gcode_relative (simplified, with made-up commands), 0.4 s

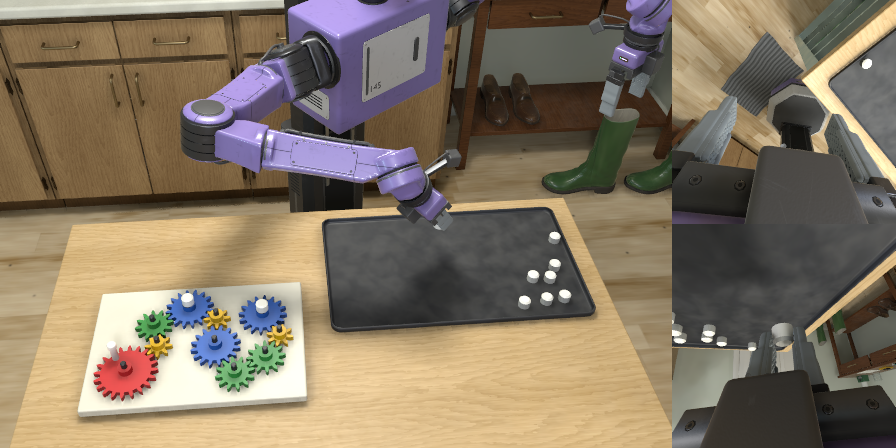R 459 -197 984, 5 56 -82, -100 8 -1, 21. L 556 211 1125, 0 0 -100, 0 -100 0, 94. Base. Camera 1094 -1007 1912, -55 48 -68, 66 75 -1

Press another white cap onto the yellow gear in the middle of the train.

T1 G91 G1 X-30.2 Y-92.7 Z-0.1 A0.0 B0.0 C0.0 S0.0
